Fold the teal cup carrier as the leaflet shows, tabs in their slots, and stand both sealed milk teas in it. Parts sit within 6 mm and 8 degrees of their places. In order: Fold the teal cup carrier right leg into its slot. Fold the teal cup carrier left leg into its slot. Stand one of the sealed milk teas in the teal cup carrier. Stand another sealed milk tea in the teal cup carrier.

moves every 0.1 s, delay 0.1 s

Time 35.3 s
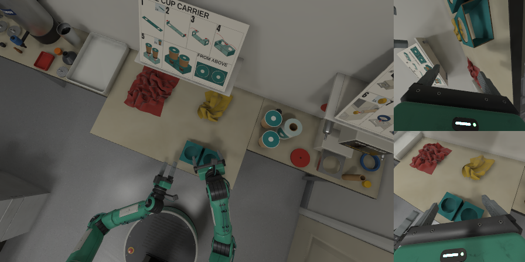C579 R511743268484571569597500523110e531765160 L463765261530521593449586497096e370794176

R500499499500500500500 L467460533482490464500
L467460535482489464500
R499499499 L468460535481486466500
L471462534480485468500
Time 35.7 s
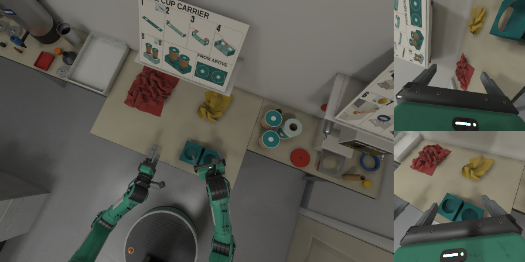C579 R511743268484571569597500523110e531765161 L449749276530531590502595467110e377793179

L481466529478484469500
L493473524476485469500
L510480516473487471500
L525487508470491474500
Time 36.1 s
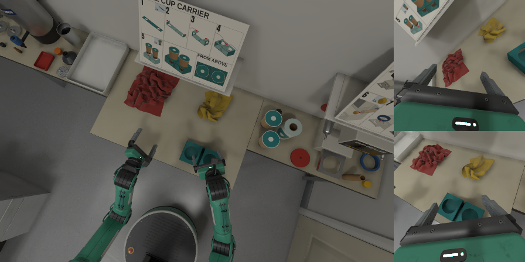C579 R511743268484571569597500523110e531765161 L443736288529548583551566444110e398785190

L541494501467494477500
L550499495467498481500e549460516
L547500492471500486500e526467518
L535500492478500492500e506477520
